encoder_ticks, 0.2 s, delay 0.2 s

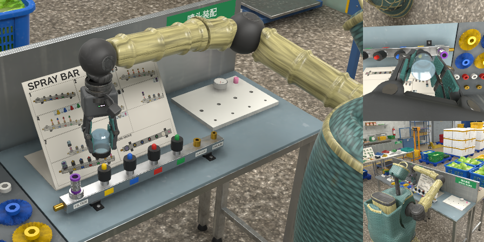R joints 104 -1 95 84 -76 -96 -65, 634 300 191, 0 -1 -100, 46 89 -1, 43. Torso joints 505. Base. Camera -344 1092 1050, 56 -63 -54, -72 -69 4
3234,2032,3130,3005,1180,952,1303,43,505,0,0,2048

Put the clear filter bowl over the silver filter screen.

3213,1943,3128,2918,1150,958,1078,37,506,0,0,2048
